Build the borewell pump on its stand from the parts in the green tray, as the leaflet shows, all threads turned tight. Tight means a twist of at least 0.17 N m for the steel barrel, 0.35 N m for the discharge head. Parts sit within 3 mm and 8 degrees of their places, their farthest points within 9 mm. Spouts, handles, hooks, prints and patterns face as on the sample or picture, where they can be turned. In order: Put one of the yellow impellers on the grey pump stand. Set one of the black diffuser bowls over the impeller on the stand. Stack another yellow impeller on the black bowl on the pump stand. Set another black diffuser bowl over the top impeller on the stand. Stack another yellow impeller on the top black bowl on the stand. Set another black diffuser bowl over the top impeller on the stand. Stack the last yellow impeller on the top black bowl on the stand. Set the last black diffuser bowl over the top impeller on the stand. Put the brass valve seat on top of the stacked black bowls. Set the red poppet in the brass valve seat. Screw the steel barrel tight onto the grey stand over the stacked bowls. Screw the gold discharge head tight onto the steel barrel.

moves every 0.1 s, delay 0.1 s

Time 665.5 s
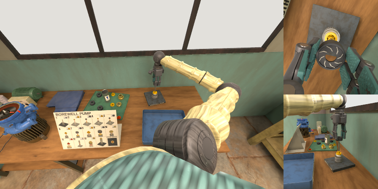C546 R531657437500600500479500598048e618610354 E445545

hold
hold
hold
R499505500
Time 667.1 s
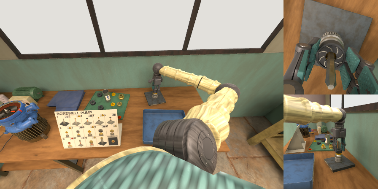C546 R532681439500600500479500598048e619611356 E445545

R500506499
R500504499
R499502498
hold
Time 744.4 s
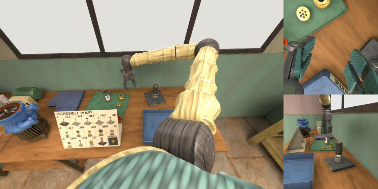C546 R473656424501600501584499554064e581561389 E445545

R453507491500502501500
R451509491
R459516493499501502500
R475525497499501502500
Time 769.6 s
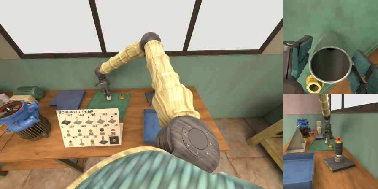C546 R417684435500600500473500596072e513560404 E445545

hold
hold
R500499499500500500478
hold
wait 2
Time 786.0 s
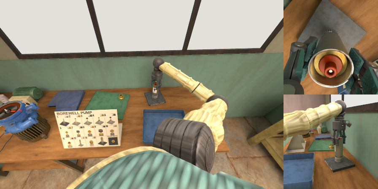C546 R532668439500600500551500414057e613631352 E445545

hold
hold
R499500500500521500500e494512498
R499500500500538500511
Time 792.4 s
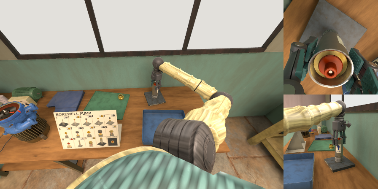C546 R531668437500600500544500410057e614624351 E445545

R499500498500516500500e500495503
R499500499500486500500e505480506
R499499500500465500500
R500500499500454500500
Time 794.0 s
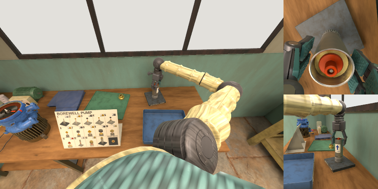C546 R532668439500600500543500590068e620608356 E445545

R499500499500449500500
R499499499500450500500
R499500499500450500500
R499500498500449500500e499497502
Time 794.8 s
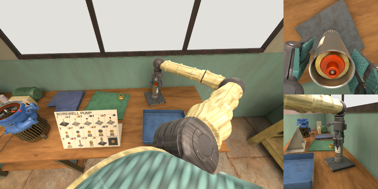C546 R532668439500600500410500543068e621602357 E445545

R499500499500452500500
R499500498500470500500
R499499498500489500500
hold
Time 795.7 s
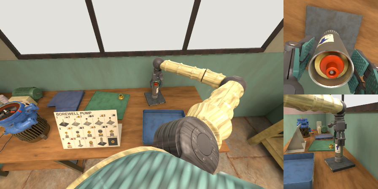C546 R531668438500600500401500489068e620600356 E445545

R498501499500526500500
R499501499500542500500
R499501499500549500500
R499501498500551500500e497508501
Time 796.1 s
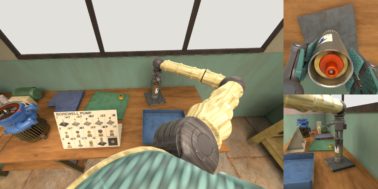C546 R531668438500600500407500536057e620601356 E445545

R499501498500551500500
R499501498499550500500
R499501498499550500500
R499500498500550500500
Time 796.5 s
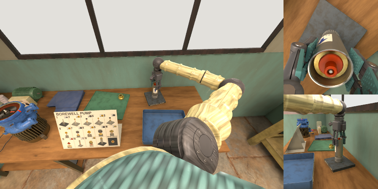C546 R531668438500600500459500591057e620603356 E445545

R499500498500549499500
R499500498500549500500e497507501
R499500498500550500500
R499500498500550500500
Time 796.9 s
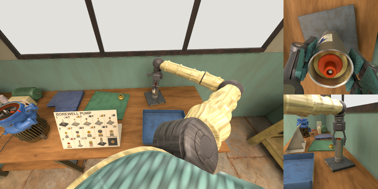C546 R531668438500600500534500594057e619606355 E445545

R499500498500550500500e496511500
R499500498500550500500
R499500498500550500500
R499500498500550500500
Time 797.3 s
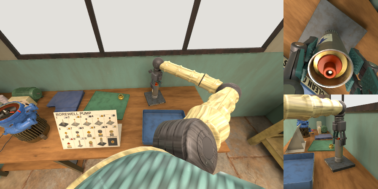C546 R531668437500600501590500543057e618610353 E445545

R499500498500550500500
R499500498500550500500
R499500498500550500500e495512500
R499500498499550500500
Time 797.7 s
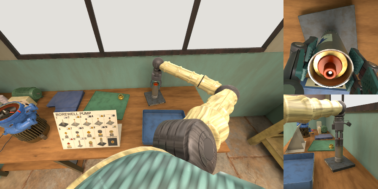C546 R531668437500600501595500468057e618613353 E445545

R498500498500550500500
R498500498500547500500
R499500498500528500500
R499500498500509500500
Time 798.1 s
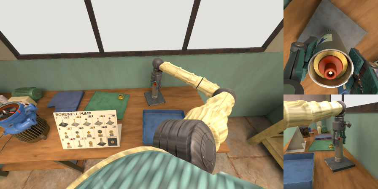C546 R530669437500600500551500414057e616618352 E445545

hold
hold
R498500498500521500500e495510500
R498500499500537500511
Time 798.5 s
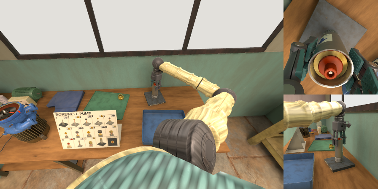C546 R530669437500600500545500410057e616619351 E445545

R498500499500517500500
R499500498500486500500
R499500499500465500500
R499500499500453500500
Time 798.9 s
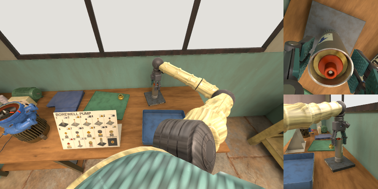C546 R530669437500600500537500407068e615621351 E445545

R500500499499450500500e501490504
R500501500499449501500
R500501500500450501500
R500501500500450500500
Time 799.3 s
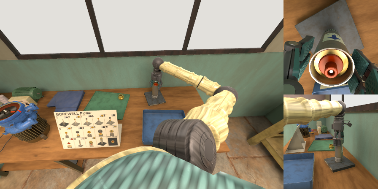C546 R531669438500600500591500459068e617616353 E445545

R500501500500450500500
R500501500500449500500
R500501499500449500500e500494503
R500500499500449500500
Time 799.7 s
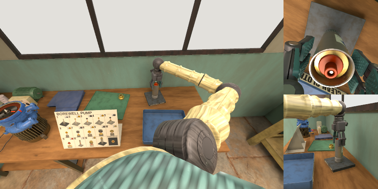C546 R532668439500600500594500535068e619610355 E445545

R500501500500450501500
R500500500500450501500
R500501499500450500500
R499501499500449500500
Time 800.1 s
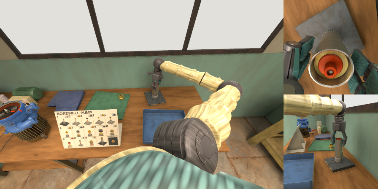C546 R532668439499600500542500591068e620607356 E445545

R499500499500449500500
R499499499500450500500
R500500499500450500500e498496503
R500501499500450500500
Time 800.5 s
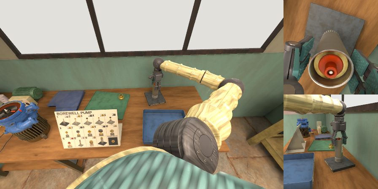C546 R532668439500600500467500594068e621603357 E445545

R499501498500449500500
R499500498500450500500
R499499498500449500500
R499499498500449500500
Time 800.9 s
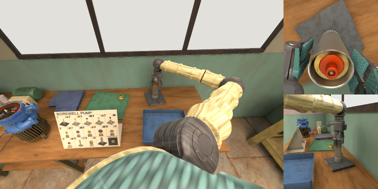C546 R532669439500600500410500543068e620601357 E445545

R499500498500452500500
R499500499500470500500
R499499499500489500500
hold
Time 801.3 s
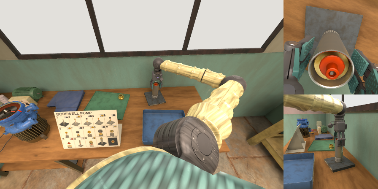C546 R531669438500600500401500488068e620599357 E445545

hold
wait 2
R498500498
hold
hold
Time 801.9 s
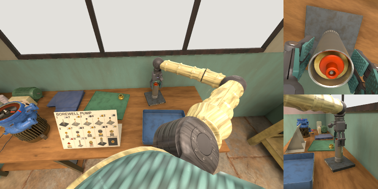C546 R531669438500600500401500488068e620599357 E445545

hold
R500500499500504500487
R500500499500511500500
R499500499500527500500
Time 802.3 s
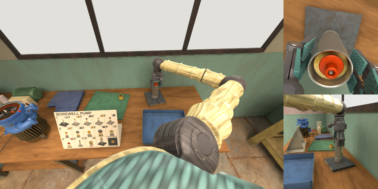C546 R531669438500600500400500493058e620599357 E445545

R499500499500542500500e497508501
R499500499500549500500
R499500499500550500500
R499500499500549499500
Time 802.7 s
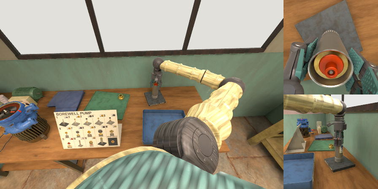C546 R531669438500600500416500554057e620602356 E445545

R499500498500547499500
R500500499500500500500
hold
hold
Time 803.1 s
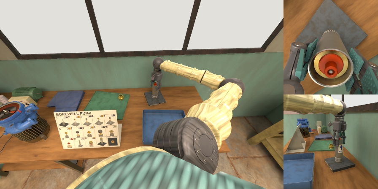C546 R531669438500600500435500576057e620603355 E445545

hold
hold
R499500498500501500500
R499500498500509500500
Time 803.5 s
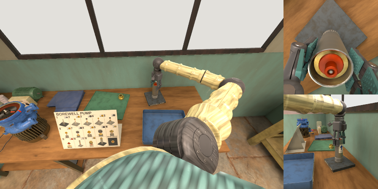C546 R531669438500600500434500575057e620603356 E445545

R499500498500517500500
R500500498500520499500
R500500499500521499500
R499500499500522500500
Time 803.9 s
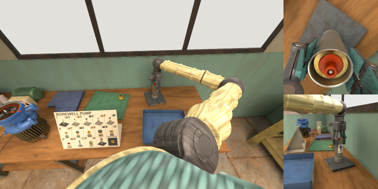C546 R531669438500600500454500589057e620603356 E445545

R499500498500520500500
R500500499500513500500
hold
hold
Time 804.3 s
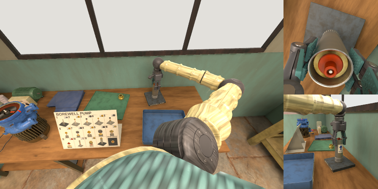C546 R531669438500600500476500597057e620604355 E445545

R499500498500500500514
hold
hold
hold
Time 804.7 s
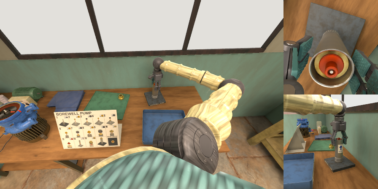C546 R531669438500600500477500597071e620604356 E445545

R499498500
R499489500
R499478499
R499465499
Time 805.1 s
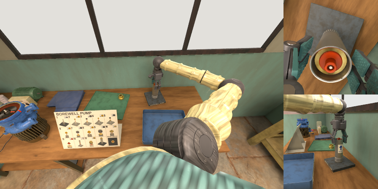C546 R531665438500600500477500597071e620604356 E445545

R496458498500499499500
R483468496500494499500
R469484494500489500500
R460499494500485500500
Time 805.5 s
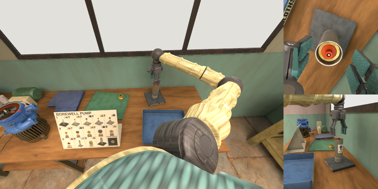C546 R526651437500600500471500596071e618602358 E445545

R455509493500483500486
R454512492500483500500
R454513492500482500500
R455513492500482500500
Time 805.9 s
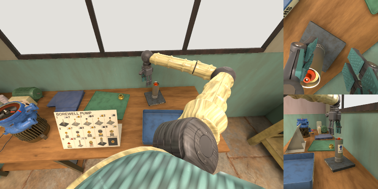C546 R507654435501600501447500585057e610593368 E445545

R456512493500483501500
R457512494499483501500
R458511496499483501500
R459511498500483501500
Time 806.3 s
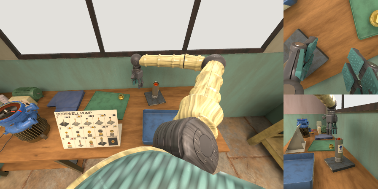C546 R488659432501600500427501568057e596581380 E445545

R460511499500485501500
R456510502500489501500
R453510504500493500500
R451509508500495500500
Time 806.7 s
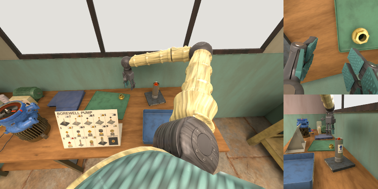C546 R470663434501600500415500552057e579569392 E445545

R453510511500496501500
R460514511500496501500
R470520509501496501500
R484528507
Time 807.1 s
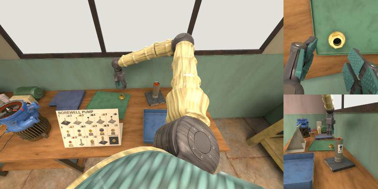C546 R452668440501600500411501546057e556560402 E445545

R496533506500500501500
R502536503
R501533500
R500526498
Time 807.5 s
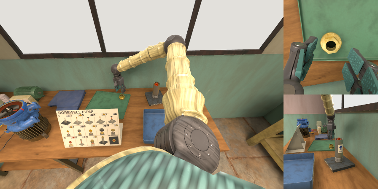C546 R449683441500600500411501545057e545563403 E445545

R500519498
R499510497
hold
R500499499
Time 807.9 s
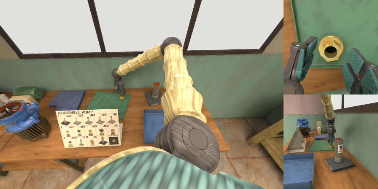C546 R448690440500600500411500545057e541566403 E445545

hold
hold
hold
hold
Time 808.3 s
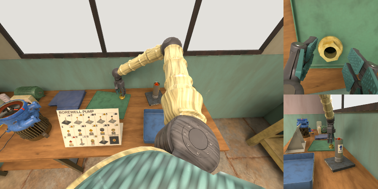C545 R449690442500600500411500545057e543566405 E445545

R502501502
hold
hold
hold
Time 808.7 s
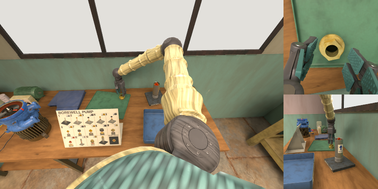C546 R449691442500600500411500545057e542566404 E445545

hold
R500501500500500500497
R500511501
R499520500
